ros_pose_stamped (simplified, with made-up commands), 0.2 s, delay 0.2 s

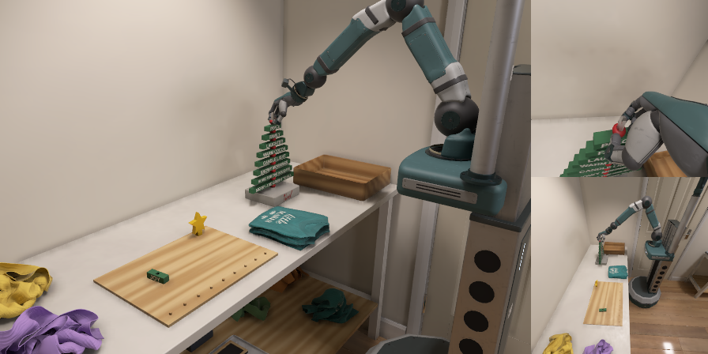R 675 35 1029, 25 40 -88, 85 -52 0, 9, tips 18 29 106, 18 63 108, 6 44 68. Base. Camera -277 1249 1371, 59 -73 -33, -78 -63 0
pose: {position: {x: 0.6749, y: 0.0349, z: 1.0295}, orientation: {x: -0.847, y: -0.474, z: -0.211, w: 0.116}}
gripper: {position: 0.0094}
thumb: {thumb_x: 0.0180, thumb_y: 0.0287, thumb_z: 0.1062}
index: {index_x: 0.0177, index_y: 0.0627, index_z: 0.1083}
middle: {middle_x: 0.0064, middle_y: 0.0436, middle_z: 0.0676}
base: {forward: 0.0000, left: 0.0000, turn_left: 0.000}

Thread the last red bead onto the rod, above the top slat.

pose: {position: {x: 0.6750, y: 0.0350, z: 1.0254}, orientation: {x: -0.847, y: -0.474, z: -0.211, w: 0.115}}
gripper: {position: 0.0070}
thumb: {thumb_x: 0.0172, thumb_y: 0.0293, thumb_z: 0.1060}
index: {index_x: 0.0181, index_y: 0.0598, index_z: 0.1072}
middle: {middle_x: 0.0064, middle_y: 0.0436, middle_z: 0.0677}
